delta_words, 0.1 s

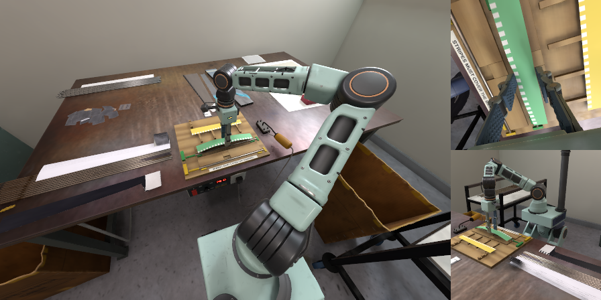R 1 500 495, 0 100 0, -31 -1 95, 39. Base. Head -18 50. Camera 1367, 0 77 64, 100 0 0

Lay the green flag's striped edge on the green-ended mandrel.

R down 3 tipaway 0 close 1 B500500500
